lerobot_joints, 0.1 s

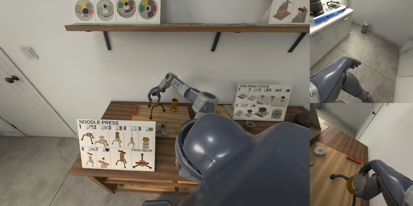R joints 68 79 -82 43 108 -66 -59, 547 -540 154, 0 1 -100, 90 43 1, 45, tips 15 16 124, 24 75 125, 6 76 125, -10 42 60, -22 40 54. L joints 99 86 -41 109 82 -106 107, 366 458 433, 61 -37 -70, -10 -91 40, 96, tips 15 12 123, 21 -106 124, 4 -106 125, -13 -107 122, -28 -104 102. Torso joints 594. Base. Head -47 40. Camera 91 -62 684, 52 -56 -65, -73 -69 0
{"right_j1.pos": 68.2, "right_j2.pos": 78.7, "right_j3.pos": -81.8, "right_j4.pos": 42.5, "right_j5.pos": 108.2, "right_j6.pos": -65.6, "right_j7.pos": -59.2, "right_grip.pos": 47, "right_thumb_x.pos": 15.3, "right_thumb_y.pos": 15.8, "right_thumb_z.pos": 124.4, "right_index_x.pos": 23.6, "right_index_y.pos": 75.4, "right_index_z.pos": 125.3, "right_middle_x.pos": 6.2, "right_middle_y.pos": 76.0, "right_middle_z.pos": 125.3, "right_ring_x.pos": -10.4, "right_ring_y.pos": 41.7, "right_ring_z.pos": 59.7, "right_little_x.pos": -21.7, "right_little_y.pos": 40.2, "right_little_z.pos": 54.1, "left_j1.pos": 98.9, "left_j2.pos": 85.8, "left_j3.pos": -40.6, "left_j4.pos": 109.3, "left_j5.pos": 81.8, "left_j6.pos": -106.2, "left_j7.pos": 106.9, "left_grip.pos": 100, "left_thumb_x.pos": 15.0, "left_thumb_y.pos": 12.0, "left_thumb_z.pos": 123.1, "left_index_x.pos": 21.1, "left_index_y.pos": -105.6, "left_index_z.pos": 124.2, "left_middle_x.pos": 4.0, "left_middle_y.pos": -106.2, "left_middle_z.pos": 125.3, "left_ring_x.pos": -12.6, "left_ring_y.pos": -106.9, "left_ring_z.pos": 121.5, "left_little_x.pos": -28.2, "left_little_y.pos": -104.4, "left_little_z.pos": 102.2, "t1.pos": 593.5, "forward.pos": 0.0, "left.pos": 0.0, "turn_left.pos": 0.0, "pan.pos": -46.6, "tilt.pos": 40.1}

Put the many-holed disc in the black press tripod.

{"right_j1.pos": 69.4, "right_j2.pos": 78.7, "right_j3.pos": -84.6, "right_j4.pos": 44.9, "right_j5.pos": 107.3, "right_j6.pos": -60.1, "right_j7.pos": -52.5, "right_grip.pos": 31, "right_thumb_x.pos": 15.0, "right_thumb_y.pos": 21.2, "right_thumb_z.pos": 123.4, "right_index_x.pos": 23.8, "right_index_y.pos": 71.9, "right_index_z.pos": 124.5, "right_middle_x.pos": 6.2, "right_middle_y.pos": 74.4, "right_middle_z.pos": 124.3, "right_ring_x.pos": -10.6, "right_ring_y.pos": 41.9, "right_ring_z.pos": 59.6, "right_little_x.pos": -21.3, "right_little_y.pos": 40.2, "right_little_z.pos": 54.0, "left_j1.pos": 99.0, "left_j2.pos": 85.8, "left_j3.pos": -40.6, "left_j4.pos": 109.4, "left_j5.pos": 81.8, "left_j6.pos": -106.1, "left_j7.pos": 106.9, "left_grip.pos": 100, "left_thumb_x.pos": 15.0, "left_thumb_y.pos": 12.0, "left_thumb_z.pos": 123.1, "left_index_x.pos": 21.1, "left_index_y.pos": -105.6, "left_index_z.pos": 124.2, "left_middle_x.pos": 4.0, "left_middle_y.pos": -106.2, "left_middle_z.pos": 125.3, "left_ring_x.pos": -12.6, "left_ring_y.pos": -106.9, "left_ring_z.pos": 121.5, "left_little_x.pos": -28.2, "left_little_y.pos": -104.3, "left_little_z.pos": 102.2, "t1.pos": 593.9, "forward.pos": 0.0, "left.pos": 0.0, "turn_left.pos": 0.0, "pan.pos": -46.6, "tilt.pos": 40.1}
